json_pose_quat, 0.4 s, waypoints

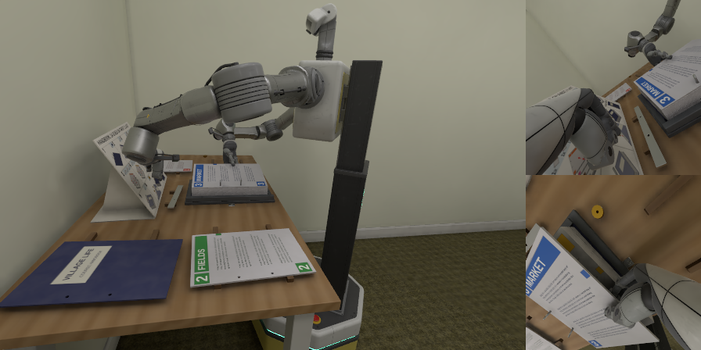R 389 102 844, -71 66 -24, 16 -19 -97, 2, tips 17 43 134, 26 61 134, 8 60 135, -11 47 60. L 479 456 872, 23 -30 -93, -57 73 -37, 0, tips 22 -47 87, 19 -51 134, 6 -47 80, -11 -43 72. Base. Camera -172 1099 1180, 36 -88 -31, -92 -40 6
{"right": {"position": [0.389, 0.102, 0.844], "rotation": [0.560, -0.729, -0.301, 0.253], "gripper": 0.002, "thumb": [0.017, 0.043, 0.134], "index": [0.026, 0.061, 0.134], "middle": [0.008, 0.060, 0.135], "ring": [-0.011, 0.047, 0.060]}, "left": {"position": [0.479, 0.456, 0.872], "rotation": [0.061, -0.317, 0.929, -0.180], "gripper": 0.000, "thumb": [0.022, -0.047, 0.087], "index": [0.019, -0.051, 0.134], "middle": [0.006, -0.047, 0.080], "ring": [-0.011, -0.043, 0.072]}, "base": [0.000, 0.000, 0.000]}

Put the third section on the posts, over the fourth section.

{"right": {"position": [0.389, 0.100, 0.845], "rotation": [0.478, -0.784, -0.329, 0.219], "gripper": 0.019, "thumb": [0.016, 0.033, 0.134], "index": [0.026, 0.072, 0.135], "middle": [0.007, 0.070, 0.135], "ring": [-0.011, 0.046, 0.064]}, "left": {"thumb": [0.022, -0.048, 0.086], "index": [0.019, -0.052, 0.134], "middle": [0.006, -0.046, 0.081], "ring": [-0.011, -0.043, 0.071]}}
